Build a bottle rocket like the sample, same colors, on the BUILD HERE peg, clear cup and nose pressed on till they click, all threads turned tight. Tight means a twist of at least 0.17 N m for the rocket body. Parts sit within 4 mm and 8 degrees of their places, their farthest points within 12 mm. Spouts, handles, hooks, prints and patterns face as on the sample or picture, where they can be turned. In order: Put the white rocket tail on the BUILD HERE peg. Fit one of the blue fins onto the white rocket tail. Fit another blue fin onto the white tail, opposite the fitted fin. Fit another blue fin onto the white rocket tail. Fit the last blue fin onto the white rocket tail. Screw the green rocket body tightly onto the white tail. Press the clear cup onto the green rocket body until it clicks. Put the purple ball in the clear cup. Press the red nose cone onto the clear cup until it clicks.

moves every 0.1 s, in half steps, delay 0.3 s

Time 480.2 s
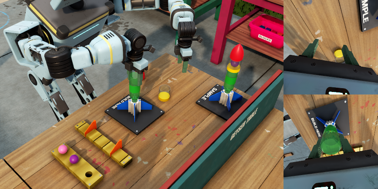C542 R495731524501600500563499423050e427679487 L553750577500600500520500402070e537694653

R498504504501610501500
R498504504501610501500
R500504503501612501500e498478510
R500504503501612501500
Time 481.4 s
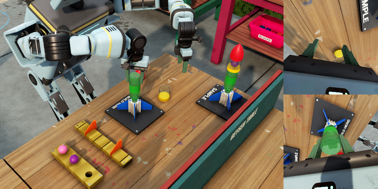C542 R495731524500600500404500529050e426666492 L553750577500600500520500402070e537694653

hold
R501498501
hold
hold
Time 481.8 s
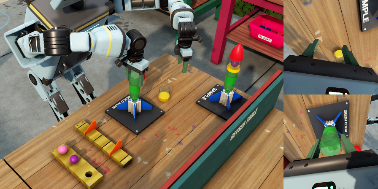C542 R495732524500600500423500564059e425663494 L553750577500600500520500402070e537694653

hold
R500500500500476500500
R500500500500448500500
R499500499501418499500
R499500499501396499500
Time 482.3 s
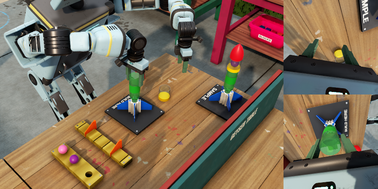C542 R495732525500600500423500563059e425663495 L553750577500600500520500402070e537694653

R500500500500386500500e502520490
R500500500500384500500
R500500500500384500500
R500500500501386499500
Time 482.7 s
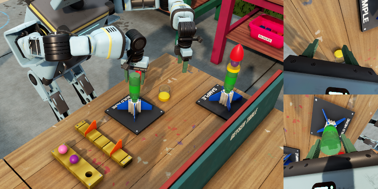C542 R495732525500600500401500510059e425667492 L553750577500600500520500402070e537694653

R500500500501386499500e499518490
R500500500500386500500
R500500500500384500500
R500502500501384499500
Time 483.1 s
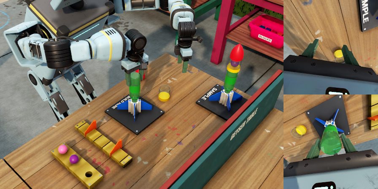C542 R495732525500600500429500430059e426672490 L553750577500600500520500402070e537694653

R500500500501386499500e499516493
R499500499500384500500
R500500500500384500500
R503500500500384500500
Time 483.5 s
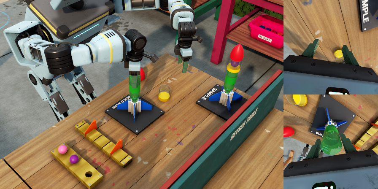C542 R495732525500600500509500400059e427677488 L553750577500600500520500402070e537694653

R501500499500386500500e504512499
R500500500501386499500
R500500500501384499500
R500502500500384500500
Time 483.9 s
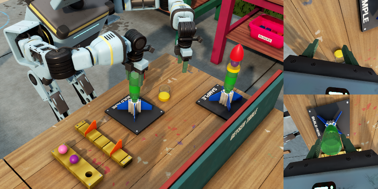C542 R495732525500600500582500443059e427681487 L553750577500600500520500402070e537694653

R501500501500384500500e504506502
R501500501500384500500
R500500500500384500500
R500500500500384500500
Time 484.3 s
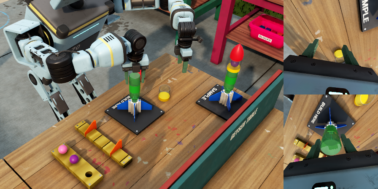C542 R495732524500600500596500527059e428684486 L553750577500600500520500402070e537694653

R500500500500386500500
R500500500500390500500
R500500500500410500500e499502499
R500500500500434500497
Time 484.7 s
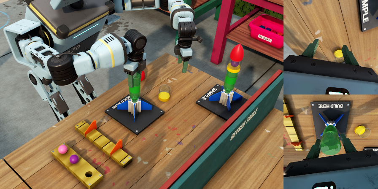C542 R495732525500600500530500596059e429687486 L553750577500600500520500402070e537694653

R500500500500464500496
hold
R500500500500500500497
hold
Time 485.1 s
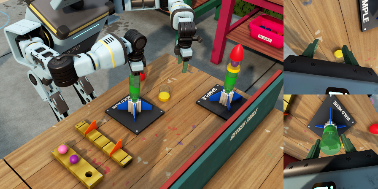C542 R495732525500600500473500596056e429688486 L553750577500600500520500402070e537694653

R500500500500500500497
hold
R500500500500500500497
hold
